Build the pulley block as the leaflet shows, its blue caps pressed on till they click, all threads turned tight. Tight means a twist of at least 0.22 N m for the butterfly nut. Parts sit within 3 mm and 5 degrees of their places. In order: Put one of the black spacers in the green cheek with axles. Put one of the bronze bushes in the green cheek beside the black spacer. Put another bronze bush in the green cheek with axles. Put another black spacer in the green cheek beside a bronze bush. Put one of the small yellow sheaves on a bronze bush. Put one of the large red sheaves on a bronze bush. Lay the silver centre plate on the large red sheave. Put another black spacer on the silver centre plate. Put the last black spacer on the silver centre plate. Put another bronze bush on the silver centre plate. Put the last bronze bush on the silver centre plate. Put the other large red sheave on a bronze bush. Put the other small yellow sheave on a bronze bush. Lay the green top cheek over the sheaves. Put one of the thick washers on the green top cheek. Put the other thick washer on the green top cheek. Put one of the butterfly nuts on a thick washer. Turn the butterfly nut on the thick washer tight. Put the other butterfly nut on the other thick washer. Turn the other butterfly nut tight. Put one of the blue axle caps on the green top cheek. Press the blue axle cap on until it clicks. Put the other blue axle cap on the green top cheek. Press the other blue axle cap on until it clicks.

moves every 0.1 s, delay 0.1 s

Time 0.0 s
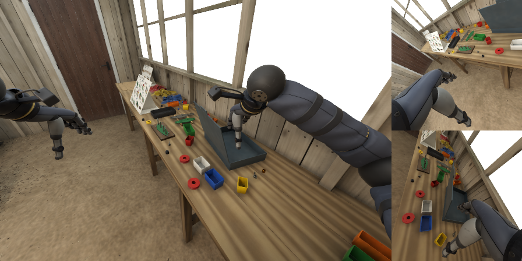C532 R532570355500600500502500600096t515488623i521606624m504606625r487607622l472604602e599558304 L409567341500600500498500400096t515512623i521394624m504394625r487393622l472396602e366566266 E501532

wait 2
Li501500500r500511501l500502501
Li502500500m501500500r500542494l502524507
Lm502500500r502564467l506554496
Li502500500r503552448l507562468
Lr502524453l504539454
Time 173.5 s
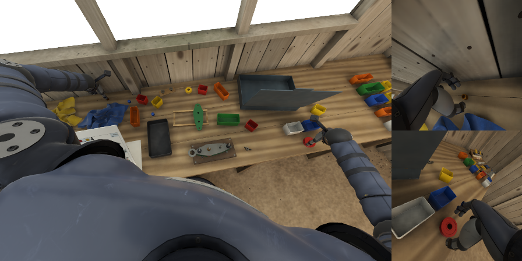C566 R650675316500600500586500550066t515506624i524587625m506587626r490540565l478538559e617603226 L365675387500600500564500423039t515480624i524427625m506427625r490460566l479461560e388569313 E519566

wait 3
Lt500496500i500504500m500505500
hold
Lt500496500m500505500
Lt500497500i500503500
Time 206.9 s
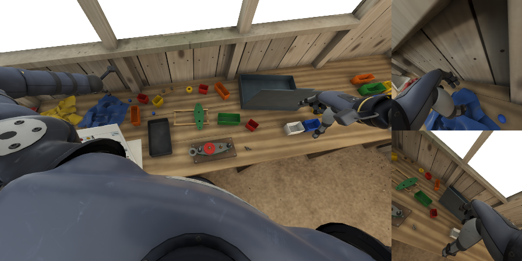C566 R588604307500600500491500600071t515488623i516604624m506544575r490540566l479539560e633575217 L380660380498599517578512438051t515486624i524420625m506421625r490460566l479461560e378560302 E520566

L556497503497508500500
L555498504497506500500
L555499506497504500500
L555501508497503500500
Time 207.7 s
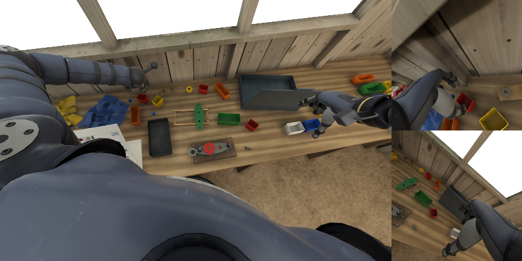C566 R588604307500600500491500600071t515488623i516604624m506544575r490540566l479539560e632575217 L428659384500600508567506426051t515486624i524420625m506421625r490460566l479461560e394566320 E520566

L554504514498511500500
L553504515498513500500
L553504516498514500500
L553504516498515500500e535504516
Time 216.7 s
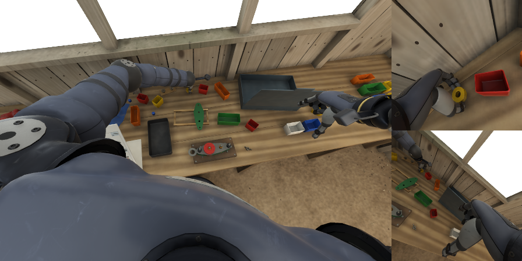C566 R588604307500600500491500600071t515488623i516604624m506544575r490540566l479539560e633574217 L489683402500600500518500402036t515479624i524428625m506429625r490460566l479461560e446587333 E520566

Lt500498500i499500500m500501500
Lt501492499i500501500m500503499r500500499l500500499
Lt501486497i499503499m499506498r500500497l501500497
Li500505499
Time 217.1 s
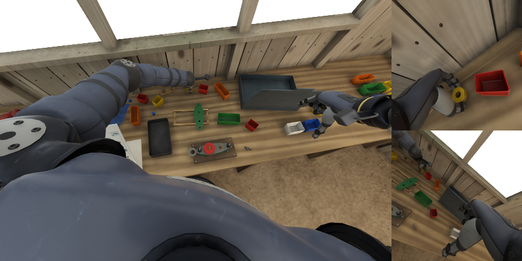C566 R588604307500600500491500600071t515488623i516604624m506544575r490540566l479539560e633574217 L489683402500600500518500402034t515478624i524429625m506429625r490460565l479461559e446587333 E520566

L500499500t501487498i499507499m500508498r500500497
L500491500r500500497l501500497
L500480500t500488498
L502472495t500486497r500500497e485479509
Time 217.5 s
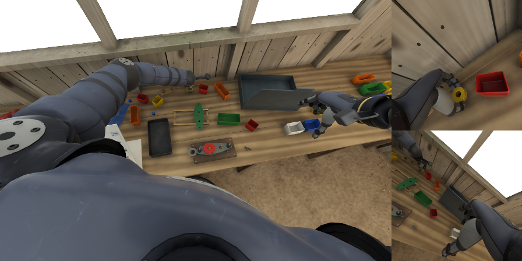C566 R588604307500600500491500600071t515488623i516604624m506544575r490540566l479539560e633574217 L489681402500600500518500402033t515478625i523429625m506430625r490460562l479461556e445586333 E520566

L506468488500498500500r500500497l500500498
L511469478499495500500l500500498
L517474468499492500500i500507498r500499498l500499498
L522481460500491500500
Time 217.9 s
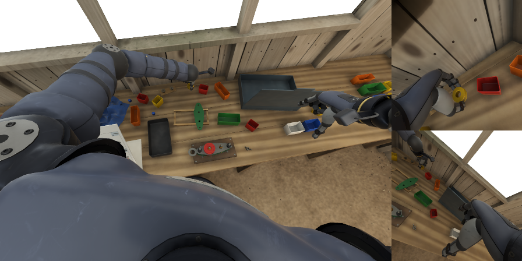C566 R588604307500600500491500600071t515488623i516604624m506544575r490540566l479539560e633574217 L493668396500600500523500403033t515478624i523429626m506430626r491460559l479461553e439578337 E520566

L525484456500490500500e508497502
L525487453499491500500r499499499l500499499e513498502
L525487452499493501500
L524488451
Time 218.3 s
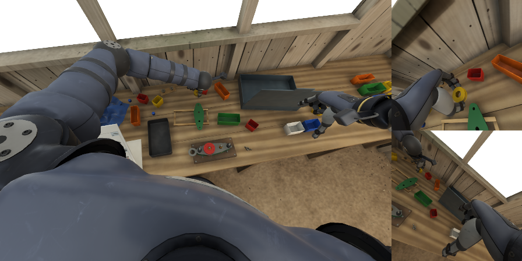C566 R588604307500600500491500600071t515488623i516604624m506544575r490540566l479539560e633574217 L503662377500600500535500407033t515478624i524430625m507430626r490459557l479460552e440576337 E520566

L523489451r500499499l500499499
L521489450499504500500e512502500
L519489450500510500500e511499501
L518490450500514500500r500498499e510498501
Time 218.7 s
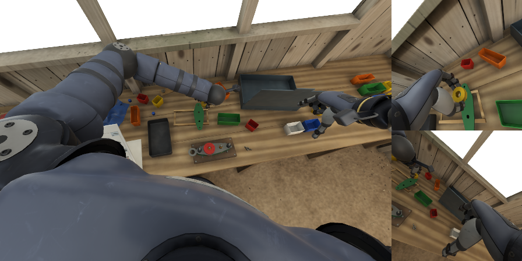C566 R588604307500600500491500600071t515488623i516604624m506544575r490540566l479539560e633574217 L512656356500600500533500406033t515478624i524430625m507430626r490458556l478458551e446577337 E520566

L517492449499516500500
L518494449499515500500
L518497449499513500500
L518499449500510500500e527510494
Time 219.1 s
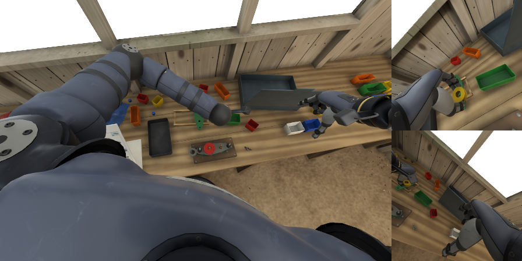C566 R588604307500600500491500600071t515488623i516604624m506544575r490540566l479539560e633574217 L520653334500600500512500401033t515478624i524430625m507430626r490457556l478458551e451578337 E520566

L518500451500507500500e531511492
L517504454500505500500e531515488
L515508458499503500500e528517486
L511513469499502500500
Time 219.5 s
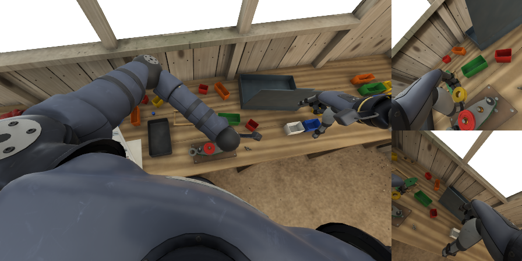C566 R588604307500600500491500600071t515488623i516604624m506544575r490540566l479539560e632574217 L527654313500600500502500400033t515478624i524430625m507430626r490457556l478458551e463583333 E520566

L507517481
L503513491500501500500
L501505497
hold
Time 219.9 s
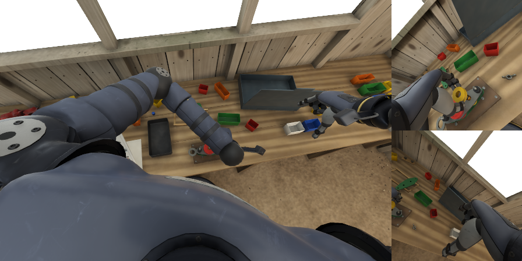C566 R588604307500600500491500600071t515488623i516604624m506544575r490540566l479539560e633574217 L530660306500600500500500400033t515478624i524430625m507430626r490457556l478458551e470590329 E520566

hold
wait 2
Lt502485497i498507499
hold
hold
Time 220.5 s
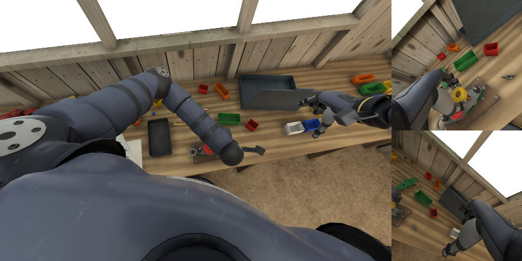C566 R588604307500600500491500600071t515488623i516604624m506544575r490540566l479539560e633574217 L530660306500600500500500400033t515478624i524430625m507430626r490457556l478458551e470590329 E520566

hold
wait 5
Lt500486496
L500501500
L500508500
